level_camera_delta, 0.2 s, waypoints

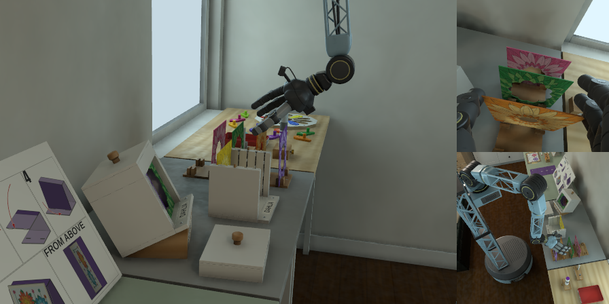R 113 340 1570, -77 61 19, 13 -14 98, 133, tips 0 -83 178, 30 73 181, 0 73 181, -30 89 177. Camera 533, 1 27 96, 100 -4 0

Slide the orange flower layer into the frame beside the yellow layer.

R499462495500500500484t500511503i500499500m500499500r500482505
